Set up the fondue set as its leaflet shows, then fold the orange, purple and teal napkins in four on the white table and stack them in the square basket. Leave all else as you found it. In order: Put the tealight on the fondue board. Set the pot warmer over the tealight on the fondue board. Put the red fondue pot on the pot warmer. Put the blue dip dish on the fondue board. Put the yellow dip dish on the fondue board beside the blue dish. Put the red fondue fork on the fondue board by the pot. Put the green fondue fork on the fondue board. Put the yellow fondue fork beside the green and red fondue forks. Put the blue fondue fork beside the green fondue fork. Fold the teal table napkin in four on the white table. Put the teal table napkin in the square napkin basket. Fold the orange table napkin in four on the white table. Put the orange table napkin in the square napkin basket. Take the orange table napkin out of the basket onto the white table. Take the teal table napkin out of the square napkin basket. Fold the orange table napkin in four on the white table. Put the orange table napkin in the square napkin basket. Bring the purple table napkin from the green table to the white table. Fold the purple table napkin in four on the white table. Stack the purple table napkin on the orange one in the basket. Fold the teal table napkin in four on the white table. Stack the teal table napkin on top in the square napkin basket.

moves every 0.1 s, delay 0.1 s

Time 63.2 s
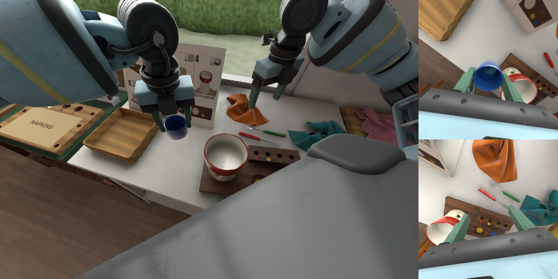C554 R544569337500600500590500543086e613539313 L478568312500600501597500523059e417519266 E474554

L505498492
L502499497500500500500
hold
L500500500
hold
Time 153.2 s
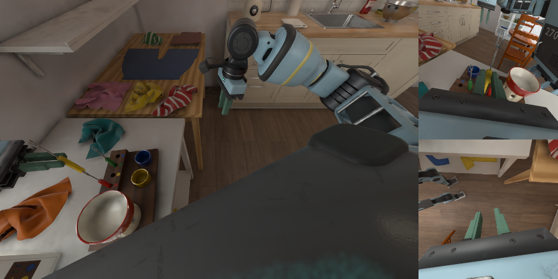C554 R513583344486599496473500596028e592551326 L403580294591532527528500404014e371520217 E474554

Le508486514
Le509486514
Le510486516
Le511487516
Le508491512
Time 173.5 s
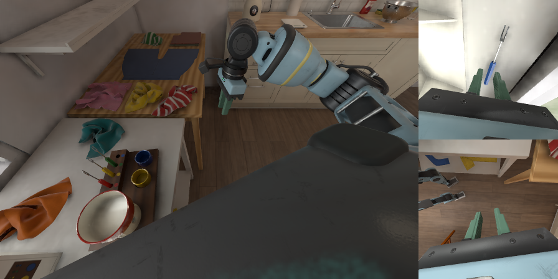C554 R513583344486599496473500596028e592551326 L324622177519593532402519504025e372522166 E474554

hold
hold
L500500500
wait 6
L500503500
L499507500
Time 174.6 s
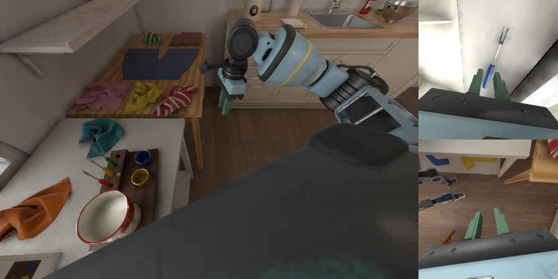C554 R513583344486599496473500596028e592551326 L324625177519593531402518504025e372524166 E474554

L499509500
L499508500
L499505500
hold
hold
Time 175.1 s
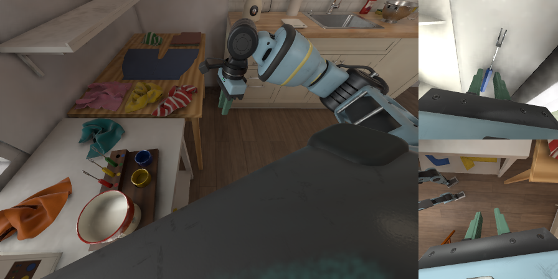C554 R513583344486599496473500596028e592551326 L323628177519593531402519504024e371527165 E474554

hold
L500501500500500500493
hold
L500501500500500500493
hold
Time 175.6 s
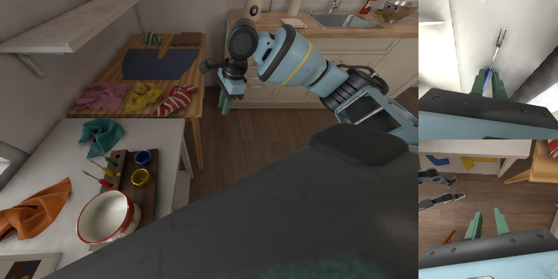C554 R513583344486599496473500596028e592551326 L323628177519593531402518504014e371527165 E474554

L500500500500500500495
hold
L500500500500500500495
hold
hold
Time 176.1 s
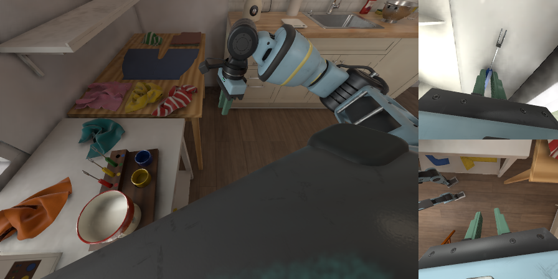C554 R513583344486599496473500596028e592551326 L323628177519593531402518504013e371527165 E474554

hold
L500501500
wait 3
L500497500
L500494500
L500490500
L500487500
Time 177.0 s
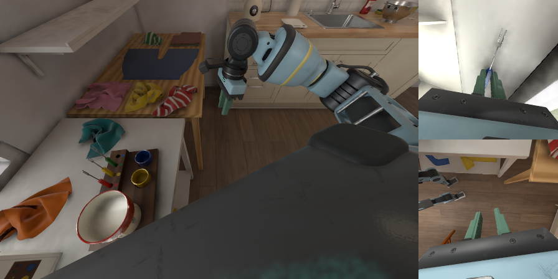C554 R513583344486599496473500596028e592551326 L323627177518593531402518504012e372526165 E474554

L500485500
L500487500
L499490500
L500494500
hold
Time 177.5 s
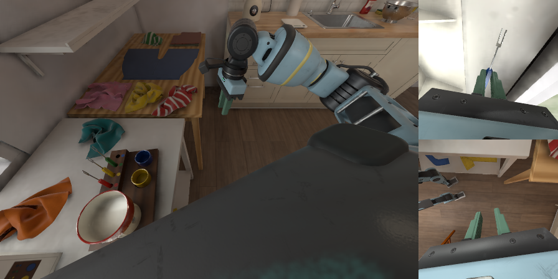C554 R513583344486599496473500596028e592551326 L323621177518593531402518504012e372521166 E474554

L500499501
hold
L500499500
hold
hold
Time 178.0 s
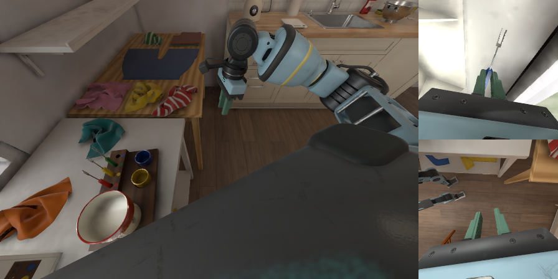C554 R513583344486599496473500596028e592551326 L323620177519593531402518504012e372520166 E474554

hold
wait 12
L500490500
L500479500
L500468500
L500464500
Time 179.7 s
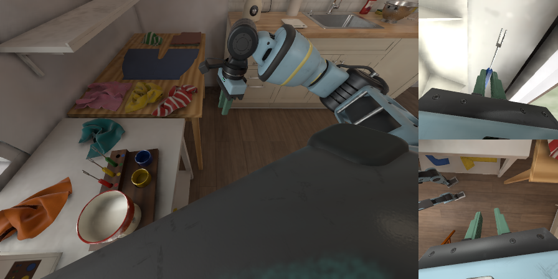C554 R513583344486599496473500596028e592551326 L323614177518593531402518504012e373516167 E474554

L500461500e507473508
L500460500e508474508
L500460501e509476506
L500460501e510477505
L500460501e510479504
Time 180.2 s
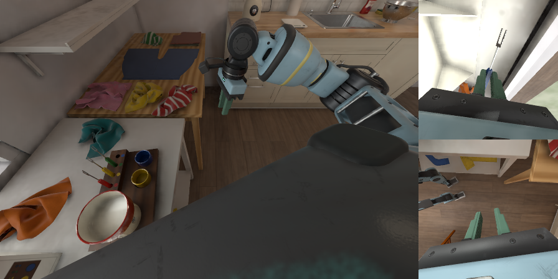C554 R513583344486599496473500596028e592551325 L323592177518593531402518504012e377502170 E474554

L500461501e510480504
L502461502e511479505
L505461505e513478506
L508463508e515477507
L511464511e517476507
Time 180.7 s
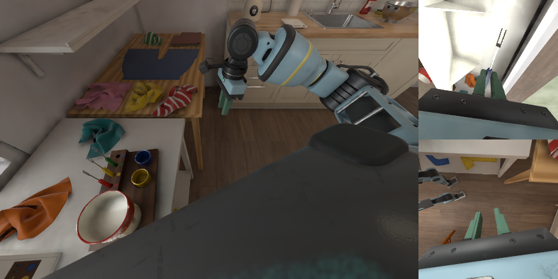C554 R513583344486599496473500596028e592551326 L325571179518593531402518504012e383490173 E474554

L514465514e519475508
L517468516500499500500e521475510
L517476517499495500500e522476509
L517483518498491501500e524478501
L517489519497489501500e526482488
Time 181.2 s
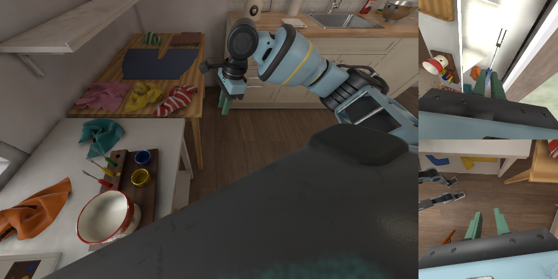C554 R513583344486599496473500596028e592551326 L333555187516594531402517498012e394477178 E474554

L518492520496487501500e528489469
L518493521495486502500e526497458
L518493522495485502500e522502459
L518493523495485502500e517504467
L518494524495485502500e513504476
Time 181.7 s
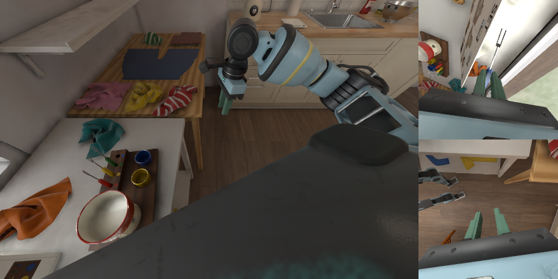C554 R513583344486599496473500596028e592551326 L343551198506596526405513472012e407472163 E474554

L519495525495485502500e510504484
L519496525496485502500e507502490
L518497525496485502500e504500496
L517497524495485502500e501499501
L517498524495485502500e499498505
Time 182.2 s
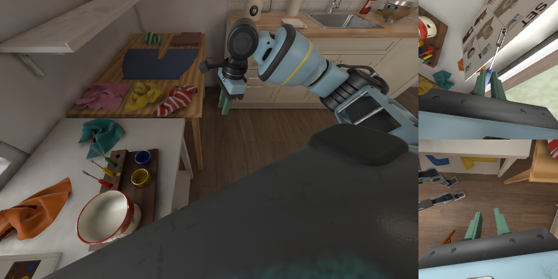C554 R513583344486599496473500596028e592551326 L353548211495598517416505447012e412473155 E474554

L516499524496485501500e497496509
L514500523496485498500e492497513
L513501521497487495500e488500514
L508501513498492496500e491501508
hold
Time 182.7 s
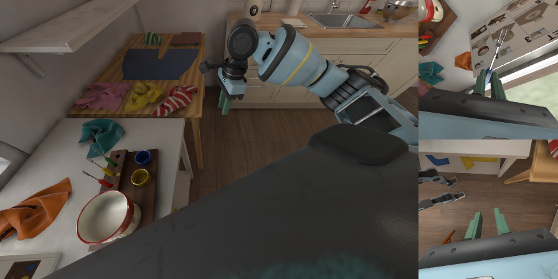C554 R513583344486599496473500596028e592551325 L361548223495599508432503427012e409472160 E474554

hold
hold
L506500510499495496500e493502506
L511501520498489493500e485505513
L512503524497487491500e481506516
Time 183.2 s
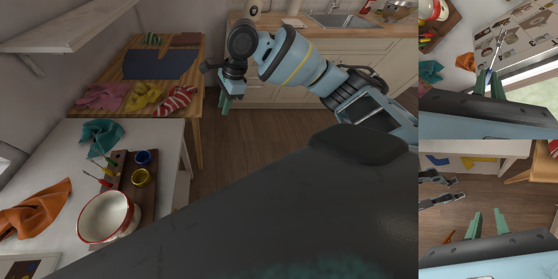C554 R513583344486599496473500596028e592551326 L362548227498600507437504423012e407472162 E474554

L512502525498487491500e480507516
L511502524498487491500e480508516
L510503524498487492500e480510517
L510504525498487492500e480511517
L510504525497487491500e481512518
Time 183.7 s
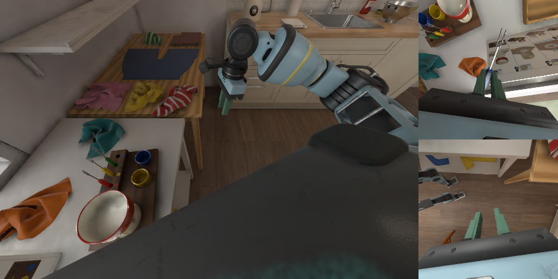C554 R513583344486599496473500596028e592551326 L369550240513599504459509409012e397476171 E474554

L510504526498487491500e482512518
L509504526498487492500e484511518
L509504525498487492500e487508520
L509505525498487491500e488509520
L509505526498487491500e488511519
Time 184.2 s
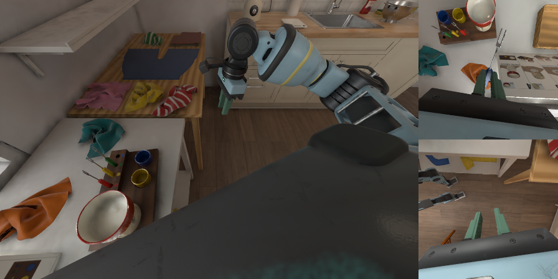C554 R513583344486599496473500596028e592551326 L374552254528596504483509402012e388481181 E474554

L509505526498487492500e490508520
L509505525498487492500
L510505526498487492500
L510506526498487491500e494509520
L510506526498487491500e491513516
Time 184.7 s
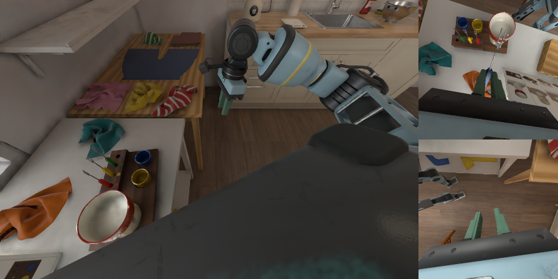C554 R513583344486599496473500596028e592551326 L379555268541591508509505401012e384485193 E474554

L511507525498487491500e492512515
L512506525499488491500
L513507525502491489500
L513508526505493488500
L513511526506493487500
